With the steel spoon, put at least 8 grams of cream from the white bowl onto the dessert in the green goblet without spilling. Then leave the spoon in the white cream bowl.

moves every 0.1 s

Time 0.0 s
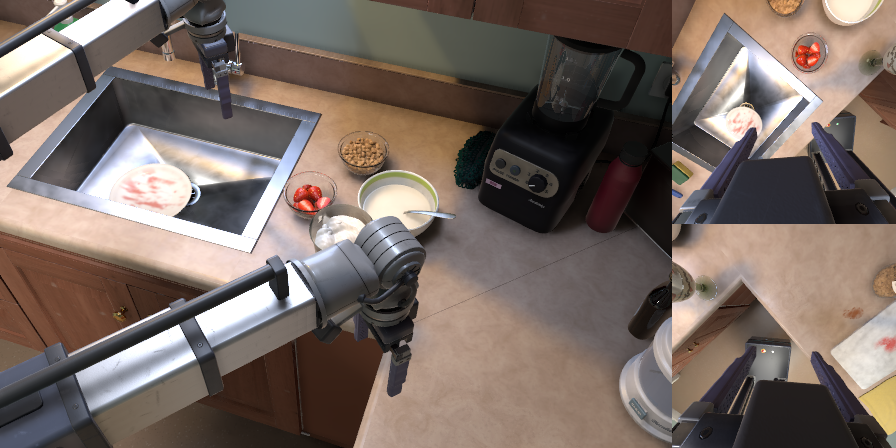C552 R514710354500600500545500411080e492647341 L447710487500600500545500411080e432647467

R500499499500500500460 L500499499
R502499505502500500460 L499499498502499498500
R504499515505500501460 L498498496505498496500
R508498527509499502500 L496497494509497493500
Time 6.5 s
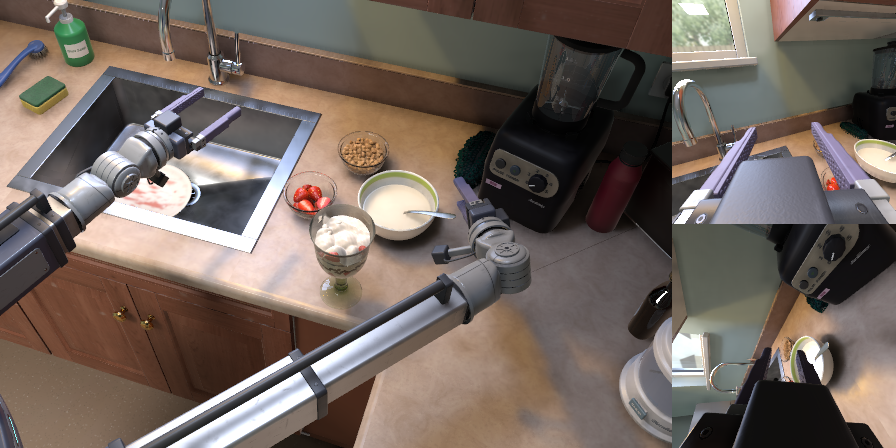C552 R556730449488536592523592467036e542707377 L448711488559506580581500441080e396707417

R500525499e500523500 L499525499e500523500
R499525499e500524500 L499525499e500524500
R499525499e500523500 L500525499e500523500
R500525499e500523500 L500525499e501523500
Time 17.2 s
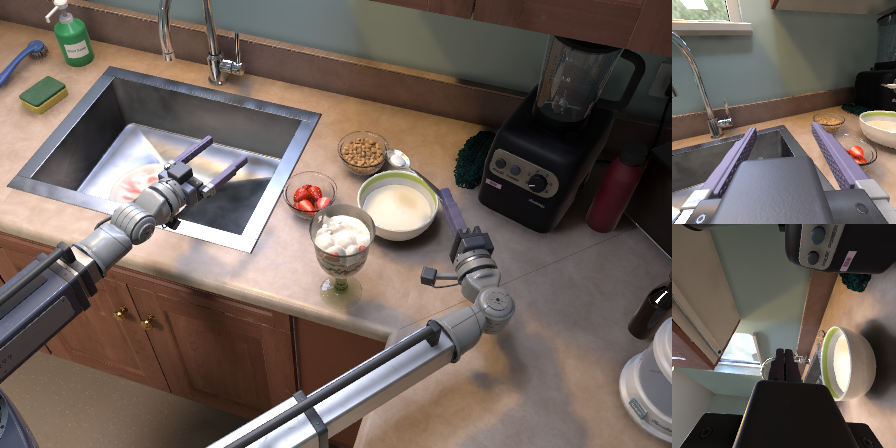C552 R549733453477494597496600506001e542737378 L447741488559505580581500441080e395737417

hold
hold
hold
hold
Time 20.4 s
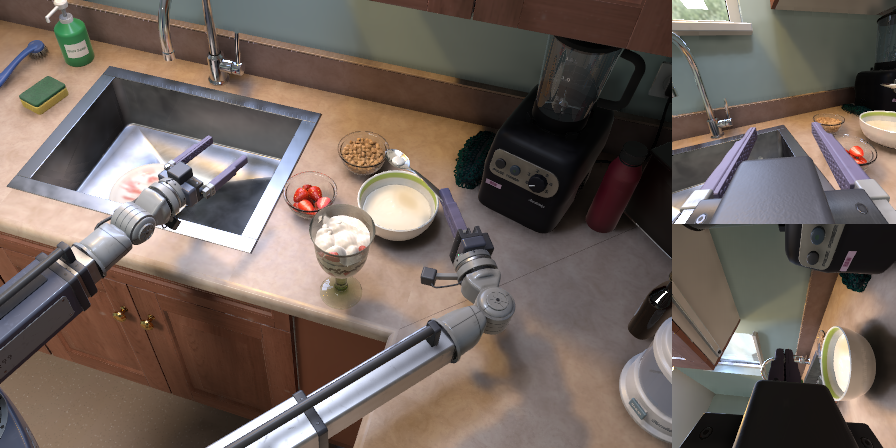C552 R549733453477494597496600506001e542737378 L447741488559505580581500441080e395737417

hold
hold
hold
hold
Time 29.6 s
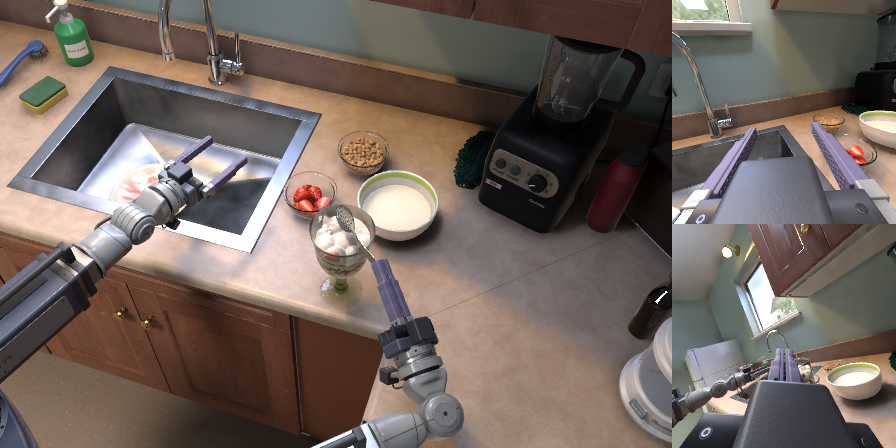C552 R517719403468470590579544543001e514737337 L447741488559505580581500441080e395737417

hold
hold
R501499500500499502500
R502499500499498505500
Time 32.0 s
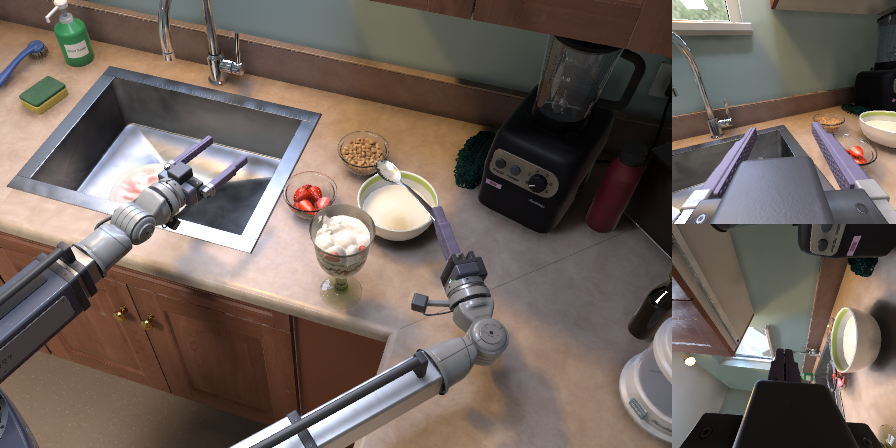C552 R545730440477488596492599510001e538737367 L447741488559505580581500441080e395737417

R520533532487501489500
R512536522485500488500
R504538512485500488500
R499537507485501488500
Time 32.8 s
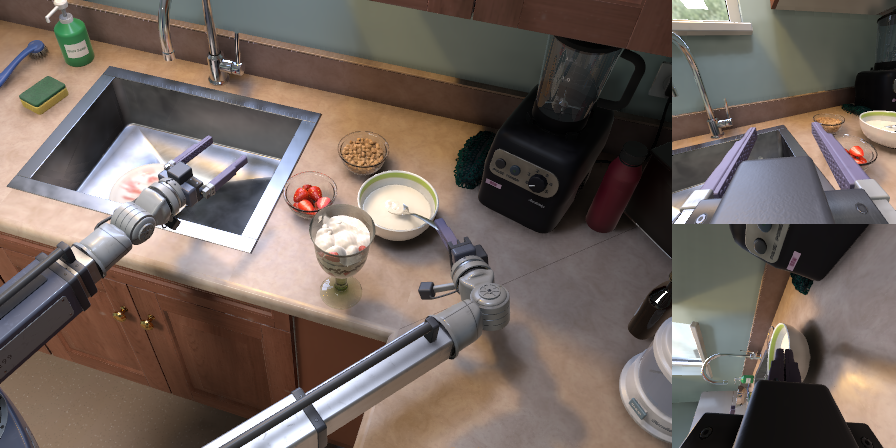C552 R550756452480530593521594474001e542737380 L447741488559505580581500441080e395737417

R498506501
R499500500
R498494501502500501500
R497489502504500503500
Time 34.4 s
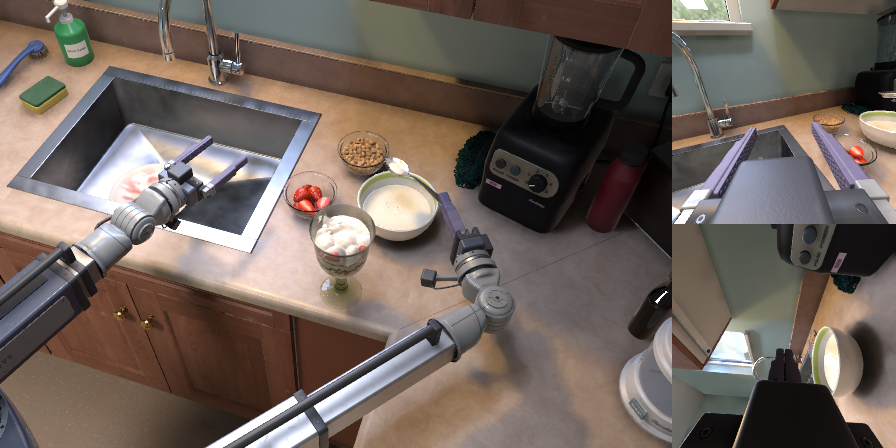C552 R549736453477498597499600502001e543737379 L447741488559505580581500441080e395737417

R500490499504500503500
hold
R499496499
hold
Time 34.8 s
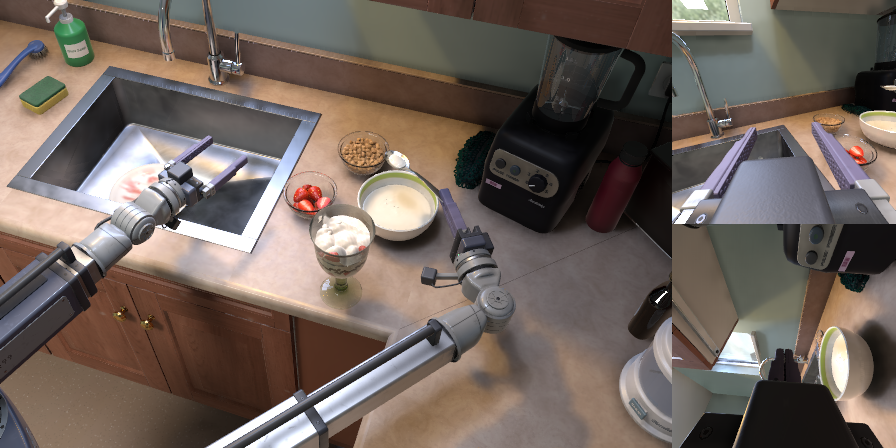C552 R549734453477495597497600505001e543737379 L447741488559505580581500441080e395737417

hold
hold
hold
hold
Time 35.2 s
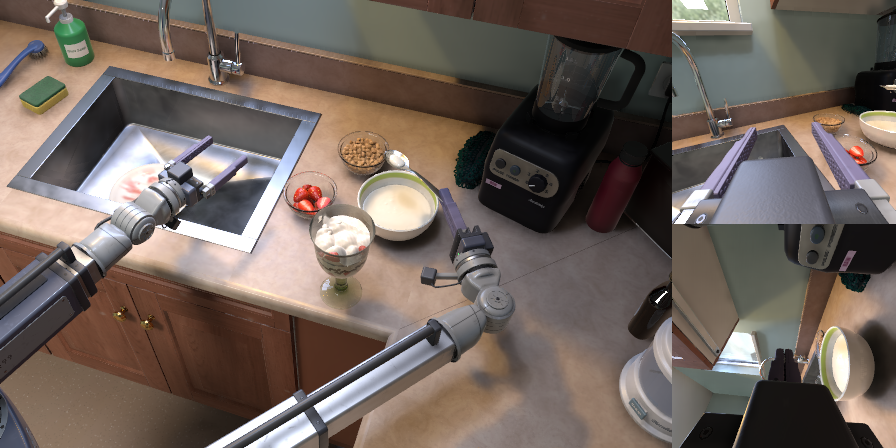C552 R549734453477494597497600505001e543737379 L447741488559505580581500441080e395737417

hold
hold
hold
hold
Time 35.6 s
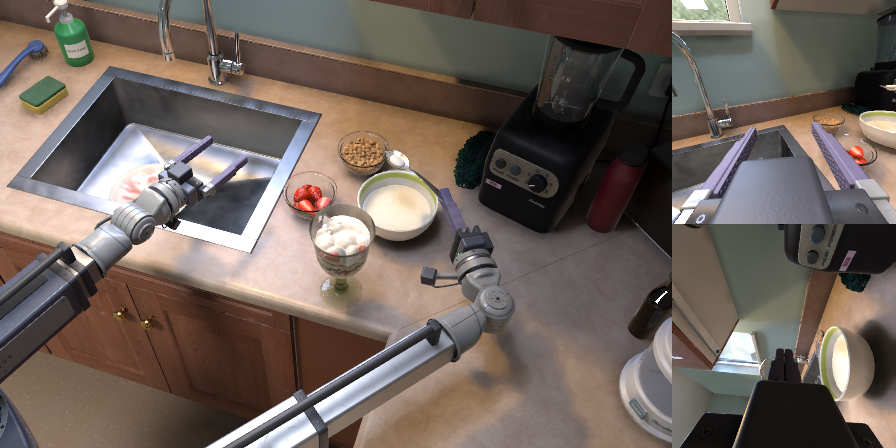C552 R549734453477494597497600505001e543737379 L447741488559505580581500441080e395737417

hold
hold
hold
hold
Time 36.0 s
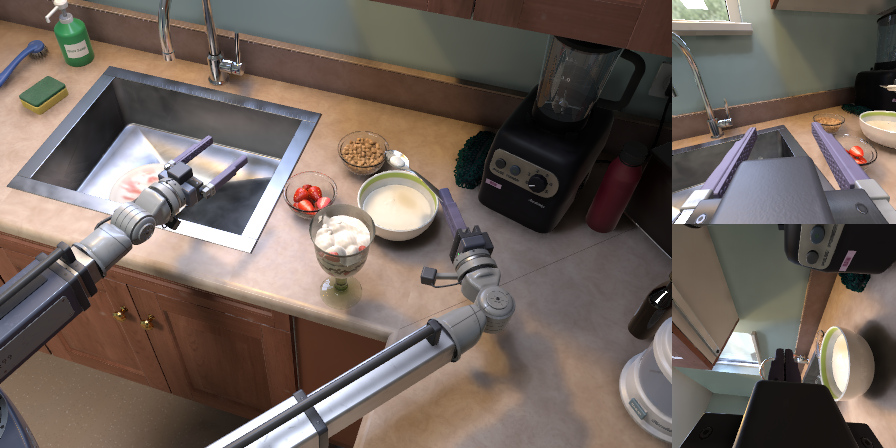C552 R549734453477494597497600505001e543737379 L447741488559505580581500441080e395737417

hold
hold
hold
hold
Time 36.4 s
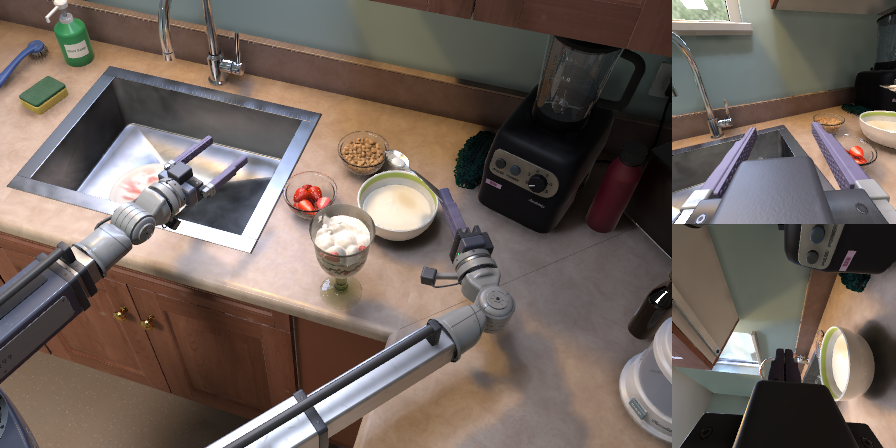C552 R549734453477494597497600505001e543737379 L447741488559505580581500441080e395737417

hold
hold
hold
hold
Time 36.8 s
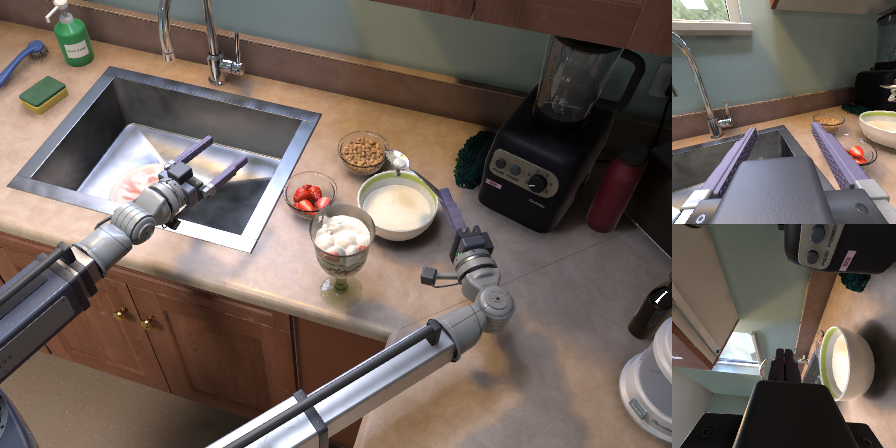C552 R549734453477494597497600505001e543737379 L447741488559505580581500441080e395737417

hold
hold
hold
hold
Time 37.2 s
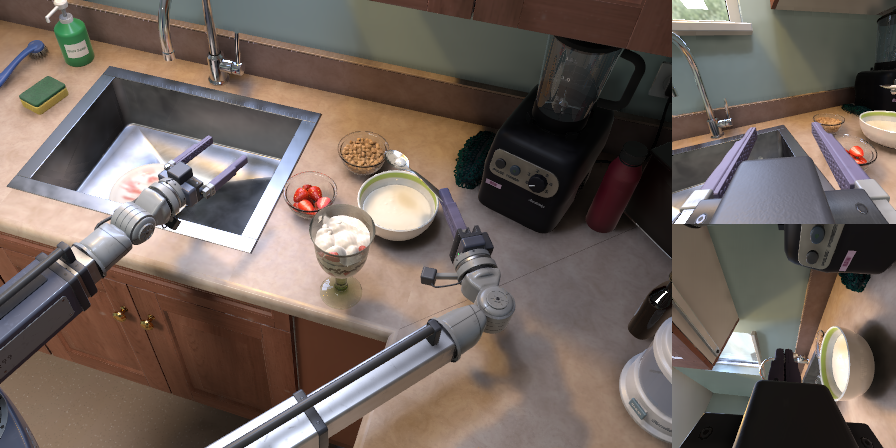C552 R549734453477494597497600505001e543737379 L447741488559505580581500441080e395737417

hold
hold
hold
hold
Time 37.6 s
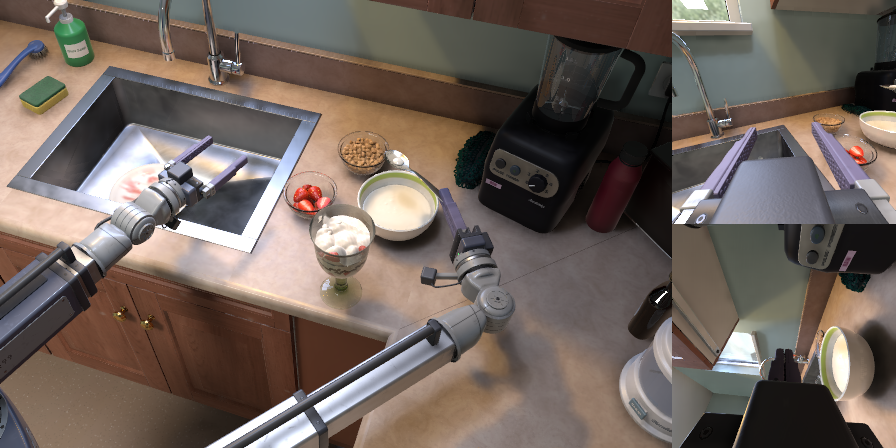C552 R549734453477494597497600505001e543737379 L447741488559505580581500441080e395737417

hold
hold
hold
hold
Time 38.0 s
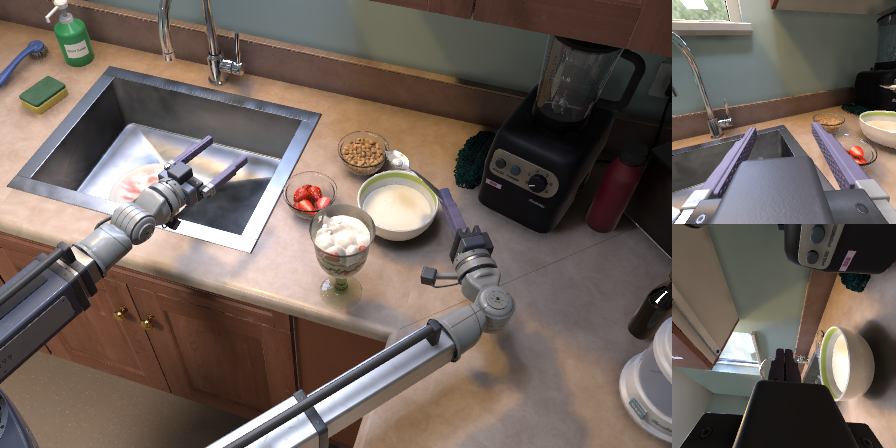C552 R549734453477494597497600505001e543737379 L447741488559505580581500441080e395737417

hold
hold
hold
hold
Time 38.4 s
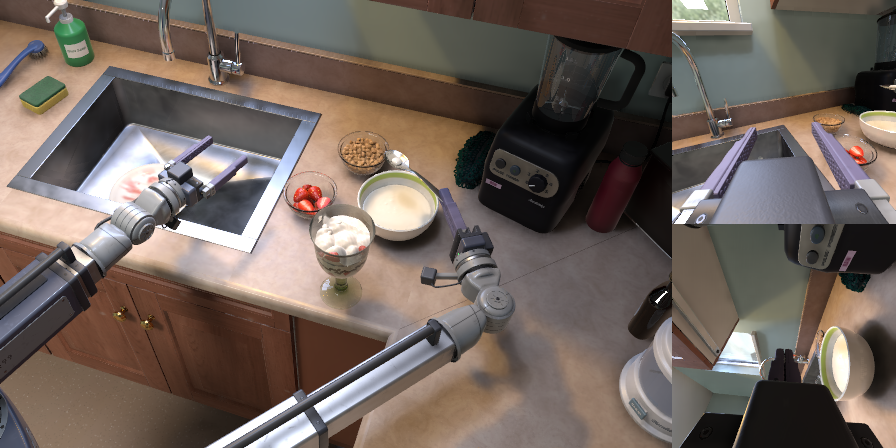C552 R549734453477494597497600505001e543737379 L447741488559505580581500441080e395737417

hold
hold
hold
hold
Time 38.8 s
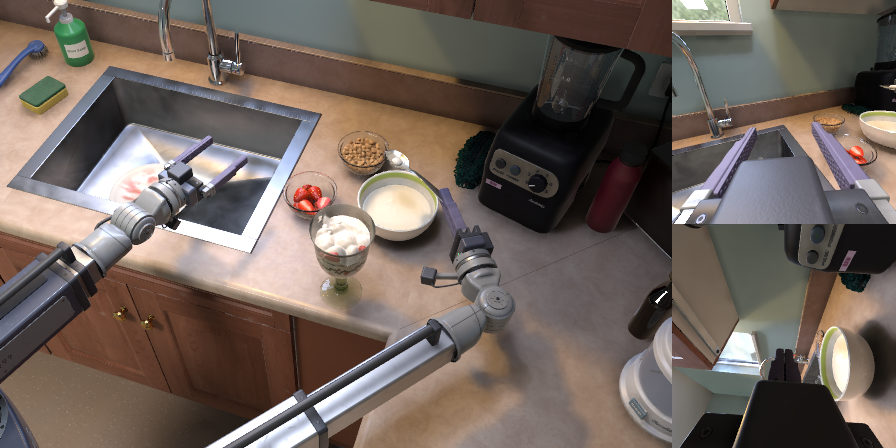C552 R549734453477494597497600505001e543737379 L447741488559505580581500441080e395737417

R500498499501500501500
R499496498
R498494495502500501500
R496492492503500502500
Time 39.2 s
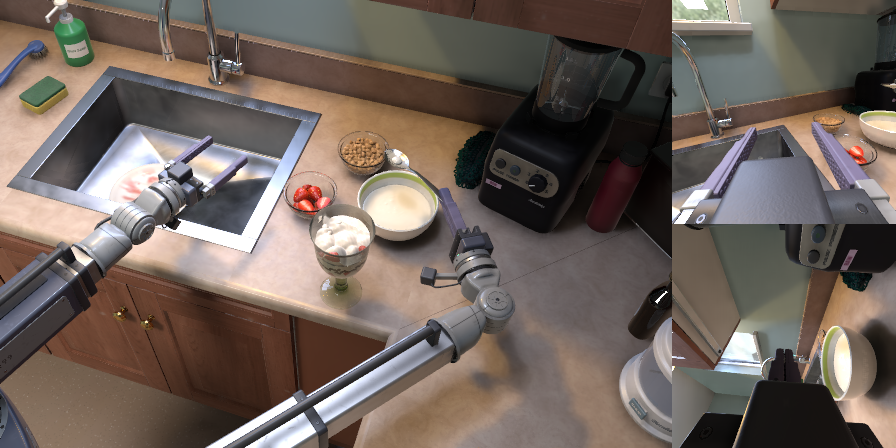C552 R549733453477493597496600506001e542737378 L447741488559505580581500441080e395737417

R492489486504500503500
R489488480505500504500
R486488474505500503500
R484490471504500503500
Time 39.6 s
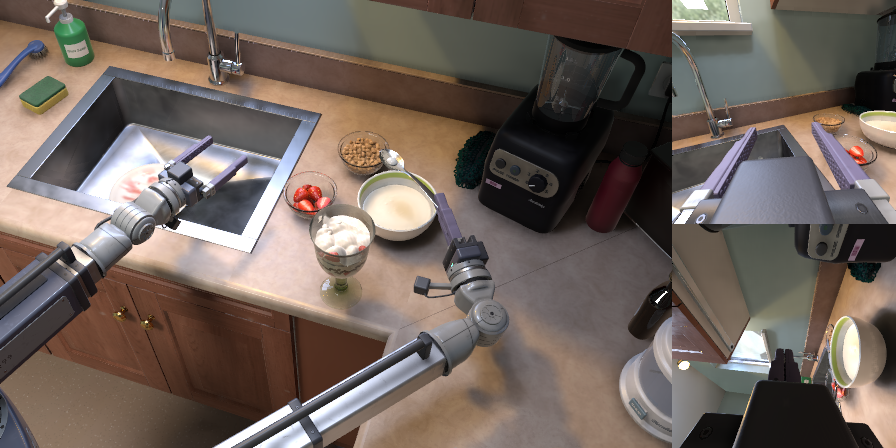C552 R545729445478487597491599512001e538737372 L447741488559505580581500441080e395737417

R483492470503499502500
R483494469502499502500
R483496469502500501500
R483497470
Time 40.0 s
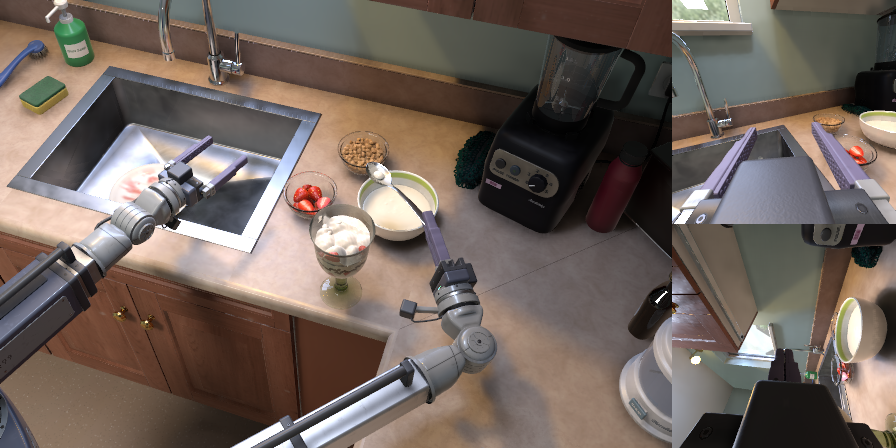C552 R538727433478484596489598514001e531737360 L447741488559505580581500441080e395737417

R483498470
R483499469
R483499469
R483499470
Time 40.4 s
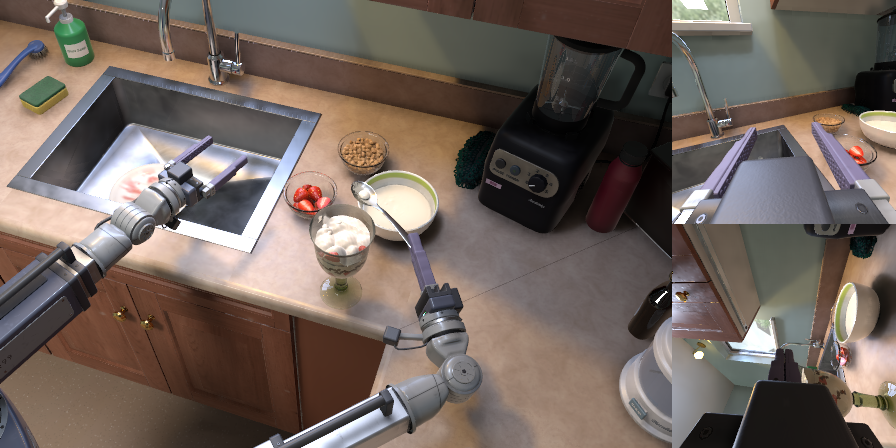C552 R531727421478483596489598515001e523737349 L447741488559505580581500441080e395737417

R485499472
R485499475
R488499479
R491499483
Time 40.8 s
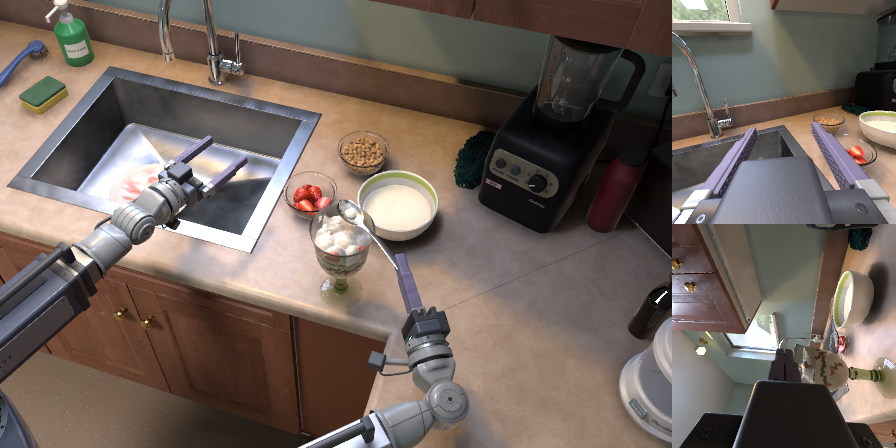C552 R525727410478483596489598515001e517737340 L447740488559505580581500441080e395737417

R494499488
R496499493
R498498497501500499500
R499497499502500496500
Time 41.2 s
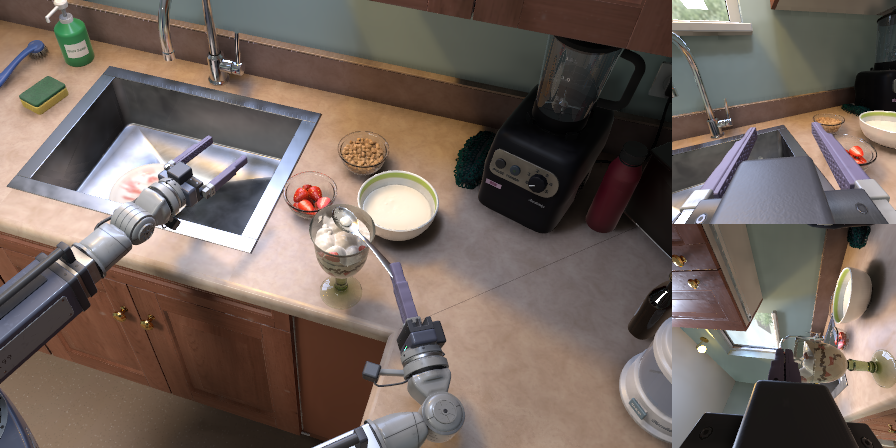C552 R524727407478483596489598515001e515737337 L447740488559505580581500441080e395737417

R499496499504501492500
R499495498505502489500
R498494498506502486500
R498493498507503484500
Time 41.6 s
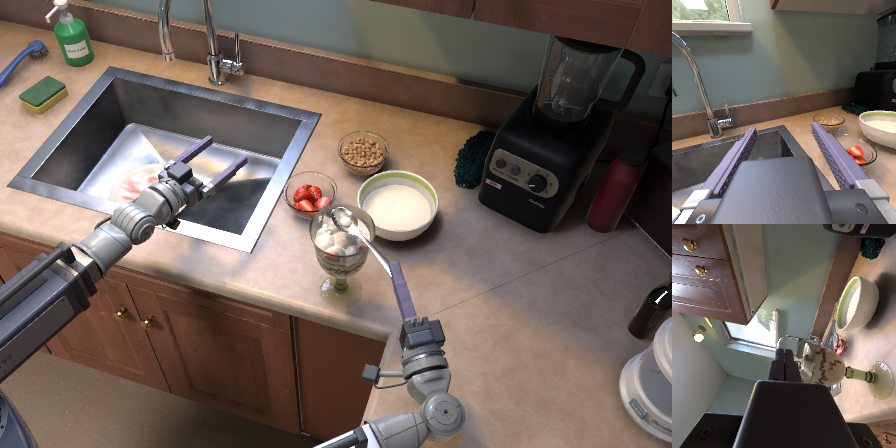C552 R523725406477481595504598521001e515737336 L447740488559505580581500441080e395737417

R498492498508503483500
R497493498508503483500
R497493497508502483500
R496493497508502483500
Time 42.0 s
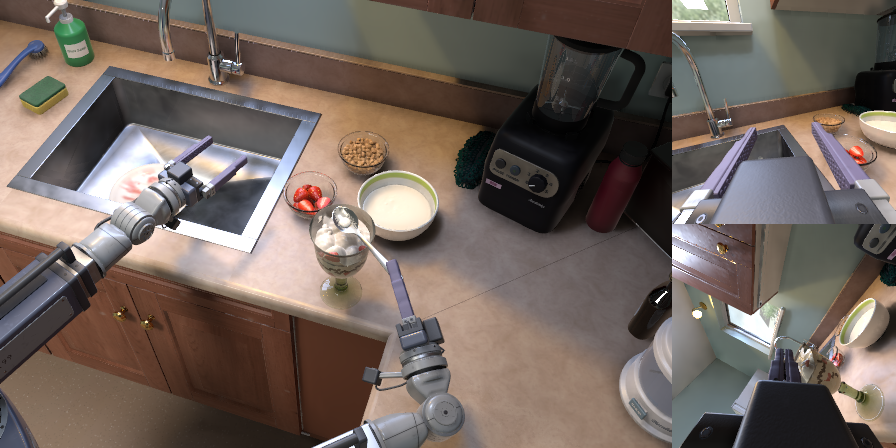C552 R522723406475477594529591530001e515737337 L447741488559505580581500441080e395737417

R496494497508503483500
R496494497508503483500
R495494497508503483500
R495495497508503483500
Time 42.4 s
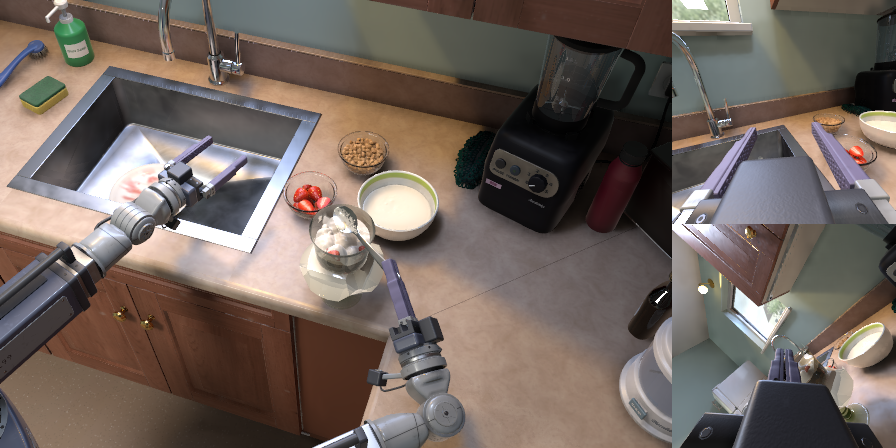C552 R521721405473473593551578537001e515737336 L447740488559505580581500441080e395737417

R495496497508503483500
R495496497507502483500
R495496497508502483500
R494496497508502484500
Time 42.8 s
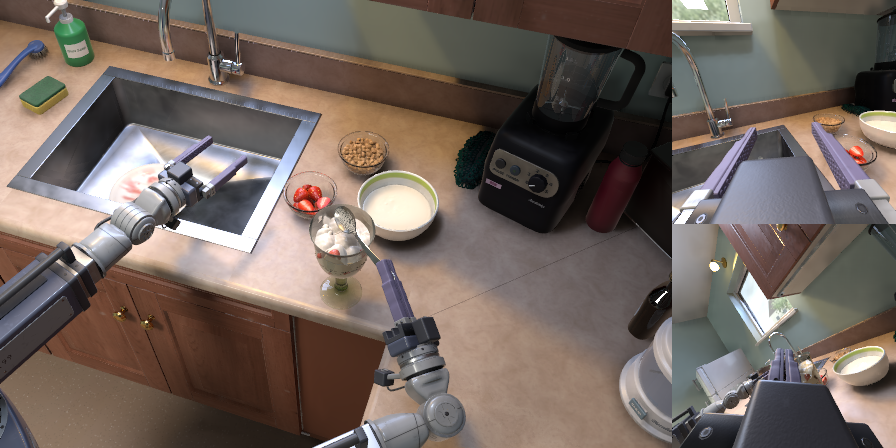C552 R519719404469471591569558542001e515737337 L447741488559505580581500441080e395737417

R495497497506502486500
R496498498505502490500
R498498499503501495500
hold
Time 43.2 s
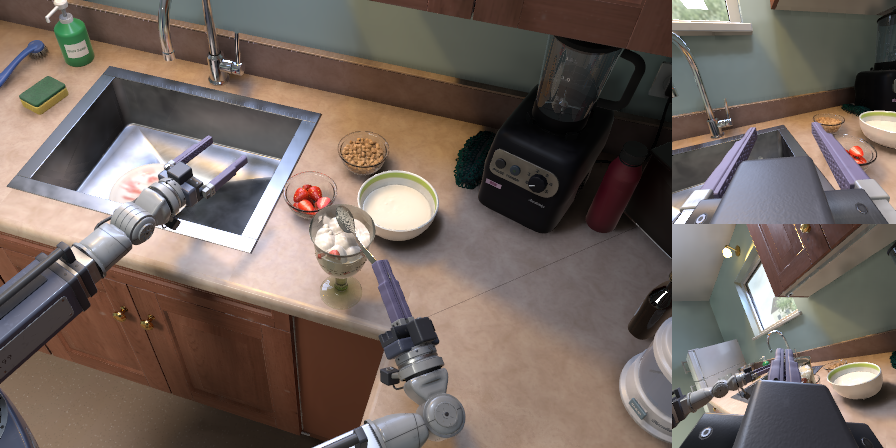C552 R517719403467470590578544543001e515737337 L447740488559505580581500441080e395737417

hold
R500500499500500500500
hold
hold
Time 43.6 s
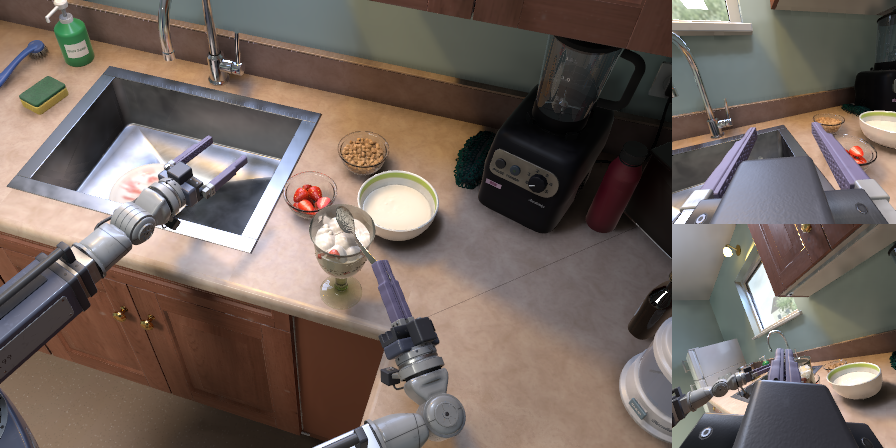C552 R517719403467471590579544543001e515737336 L447741488559505580581500441080e395737417

hold
R500499500500500503500
R501499501499500506500
R502499502497499510500
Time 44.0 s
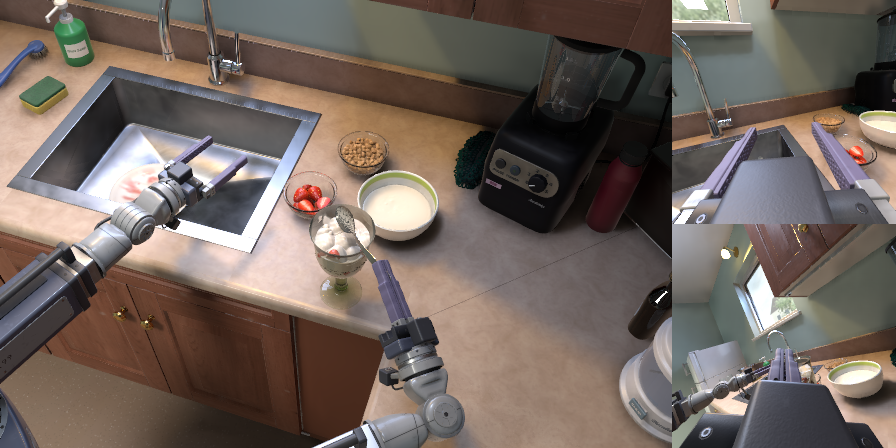C552 R517719403468470590577548543001e514737336 L447741488559505580581500441080e395737417

R504499502495498514500
R505500502494497517500
R506500502494497518500
R506501503494497518500
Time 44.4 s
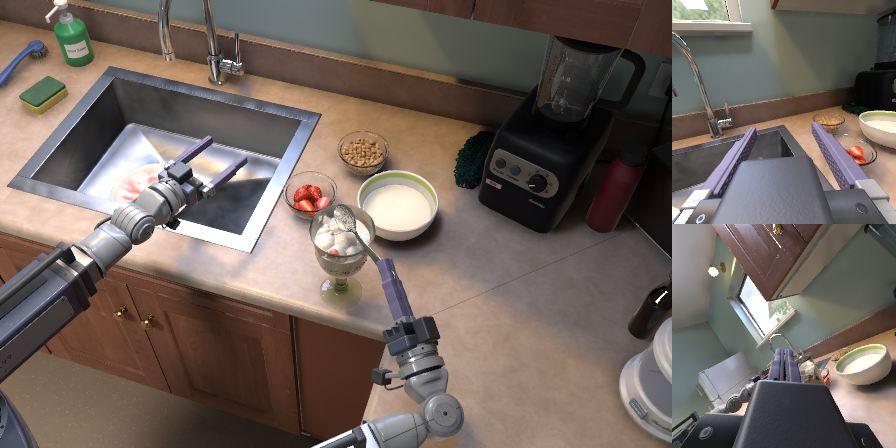C552 R519719404471471591562567541001e514737337 L447741488559505580581500441080e395737417

R506501505494497518500
R507502507494497518500
R508502508494497518500
R510503510493497518500
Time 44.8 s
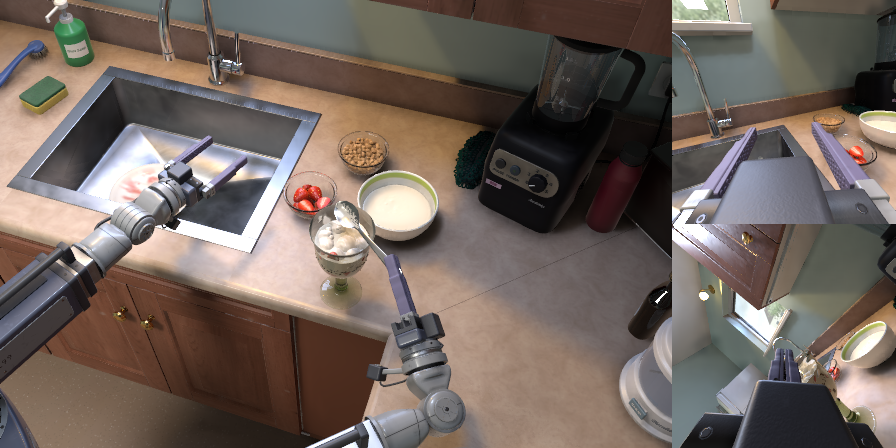C552 R522720406474472593544582537001e515737338 L447741488559505580581500441080e395737417

R511503513493497519500
R512504516493497518500
R513504518493497518500
R516505522493496518500
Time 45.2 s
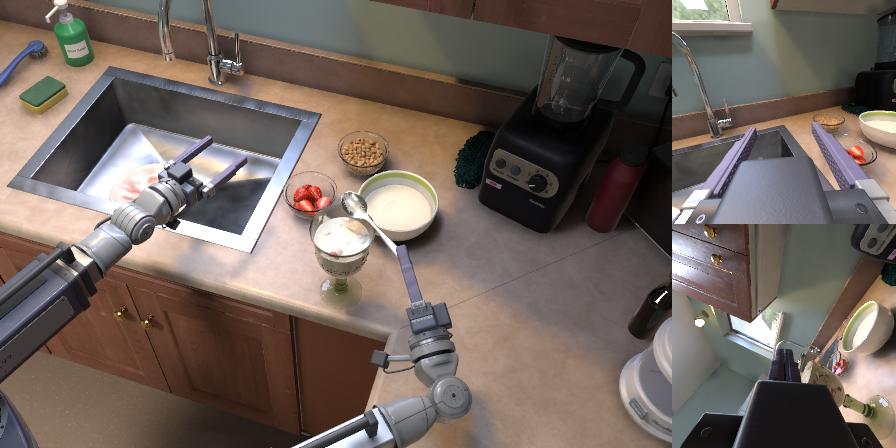C552 R527722413477476594517594528001e519737343 L447741488559505580581500441080e395737417

R518505526493496518500
R523506533493497517500
R526507538493498514500
R529510543493499508500
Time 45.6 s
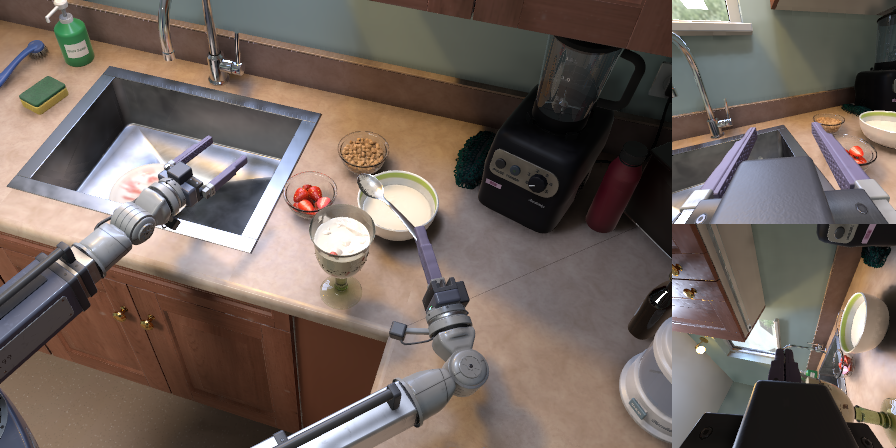C552 R536725426478480596493598519001e528737355 L447741488559505580581500441080e395737417

R529513545493499502500
R529519543492500496500
R526526540489500492500
R519533532487500489500
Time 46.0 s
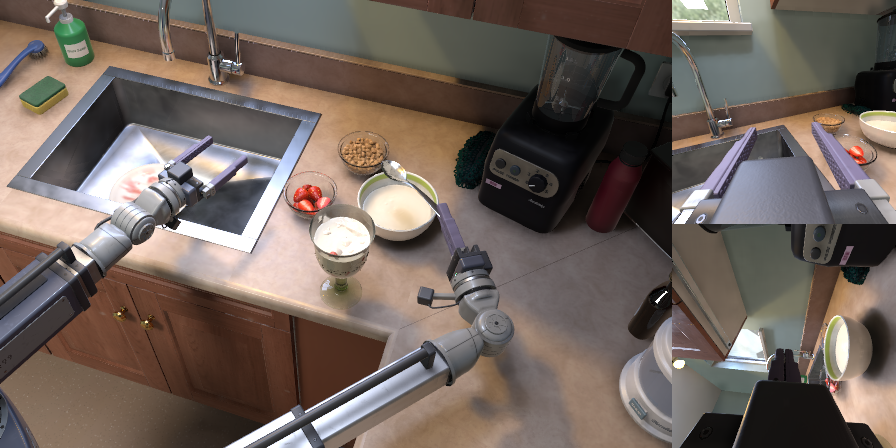C552 R548733444477493597495600506001e541737371 L447741488559505580581500441080e395737417

R512536522485501489500
R505538512485501488500
R499537506485500488500
R496534504486500489500
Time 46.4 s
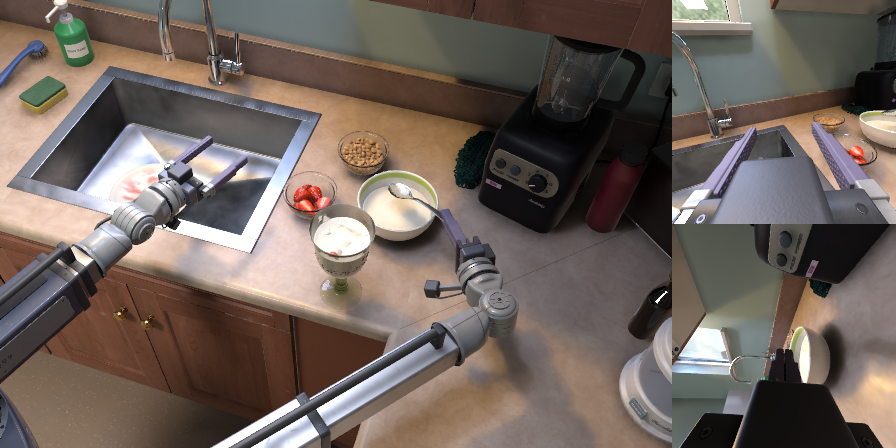C552 R551746451478514596510599488001e544737378 L447741488559505580581500441080e395737417

R496529503488500491500
R497521502491500493500
R498513501494500496500
hold
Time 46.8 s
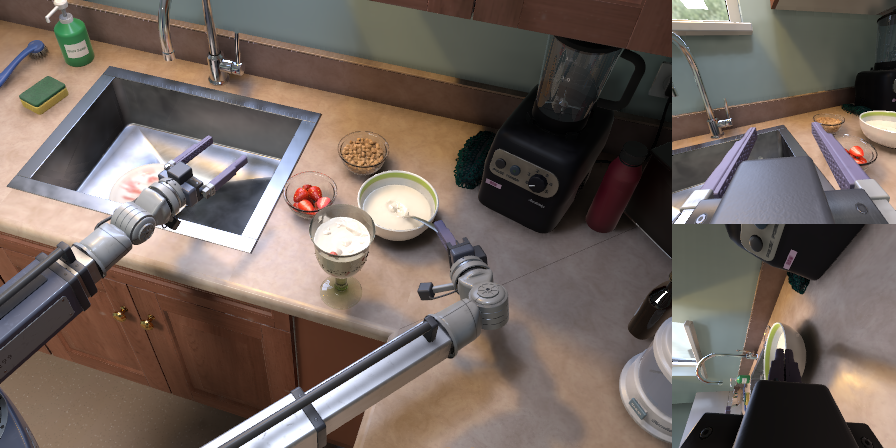C552 R550757452480532593522594473001e541737381 L447741488559505580581500441080e395737417

R499500501
R499495501502500501500
R497490503504500503500
R496484503506500505500
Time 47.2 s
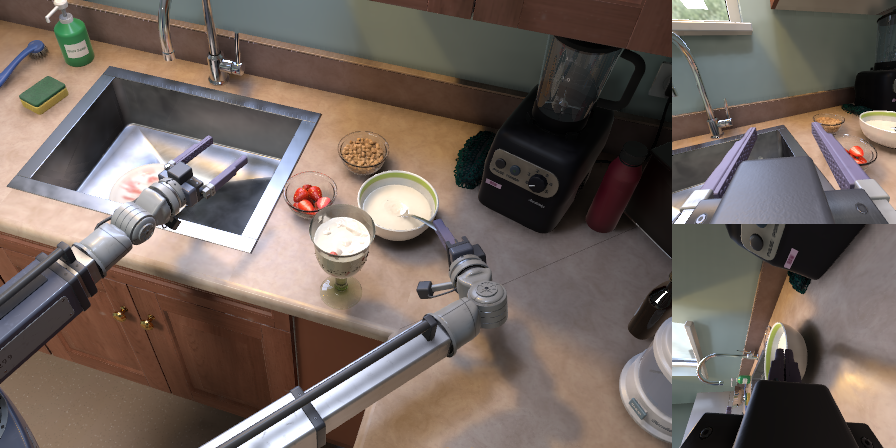C552 R550756453480530593520594474001e541737381 L447741488559505580581500441080e395737417

R497481503507500506500
R499479501508500506500
R500479500508500506500
R500479498508500506500
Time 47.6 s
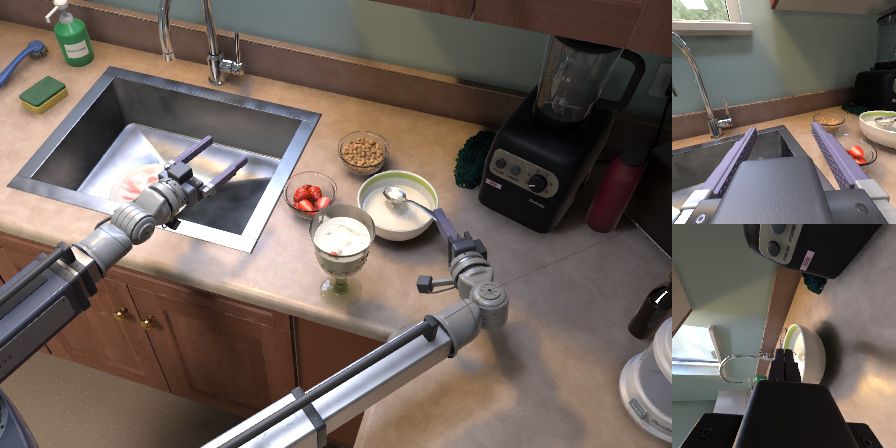C552 R549749454478519596512598484001e542737380 L447741488559505580581500441080e395737417

R500478497509500506500
R501478497509500506500
R501479498508500506500
R501480498508500506500
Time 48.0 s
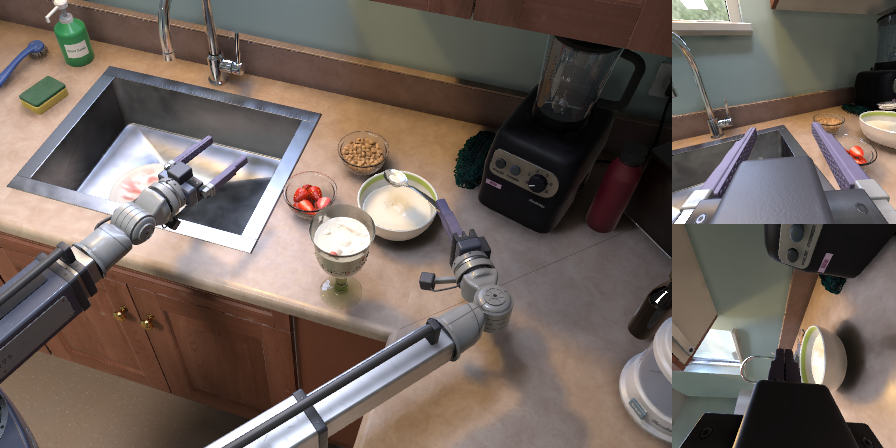C552 R549741454477506597504600495001e543737379 L447741488559505580581500441080e395737417

R501481498507500505500
R501484498506500504500
R500487499505500503500
R500491499504500503500
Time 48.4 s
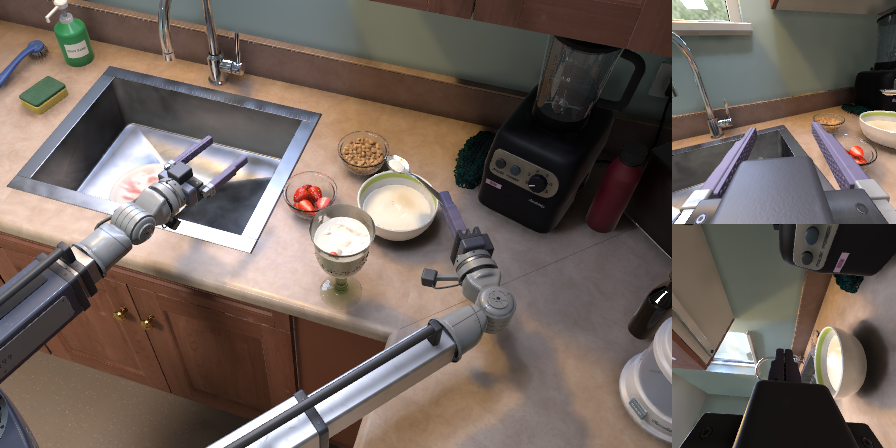C552 R550735453477497597498600503001e543737379 L447741488559505580581500441080e395737417

R499493499
hold
hold
hold
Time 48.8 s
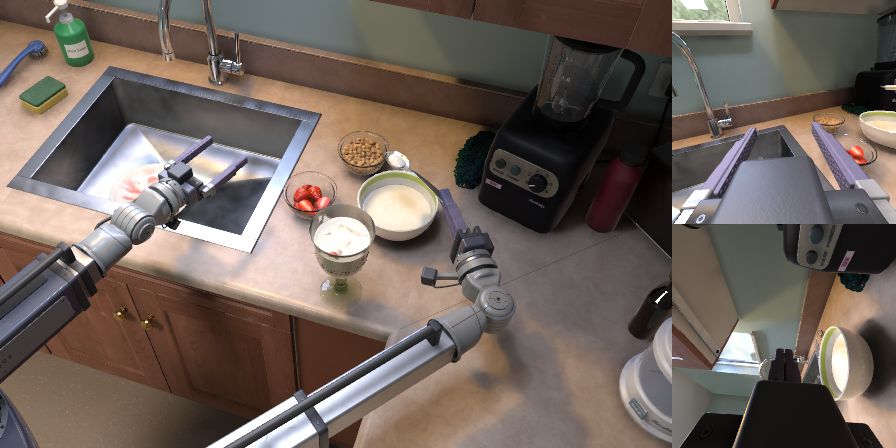C552 R549734453477495597496600505001e543737379 L447741488559505580581500441080e395737417

hold
hold
R500497499501500500500
R499496498502500501500
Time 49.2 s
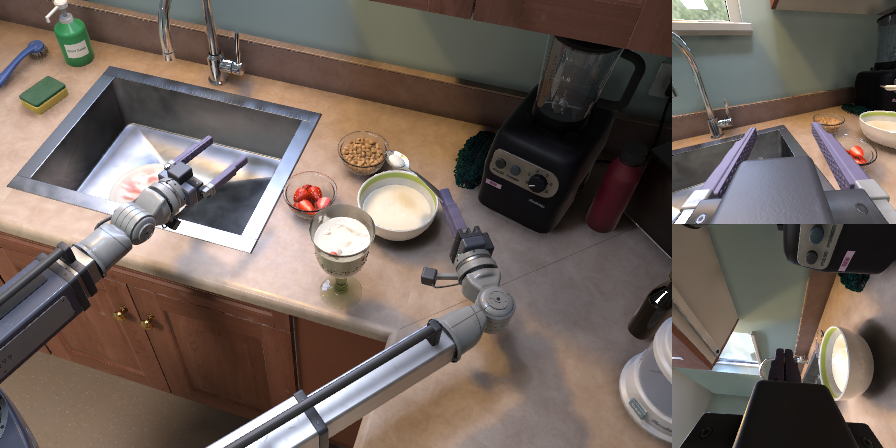C552 R549734453477494597496600505001e543737379 L447741488559505580581500441080e395737417

R498494495502500502500
R496492492503500502500
R492489486504500503500
R488488480505500503500
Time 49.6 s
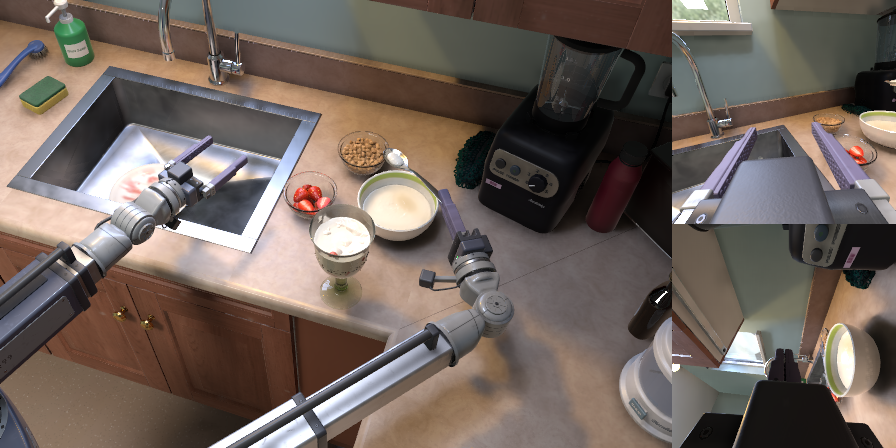C552 R548731450477490597494599508001e541737376 L447741488559505580581500441080e395737417

R485488474505500503500
R484489472504500503500
R483492471503500503500
R483494470503500502500
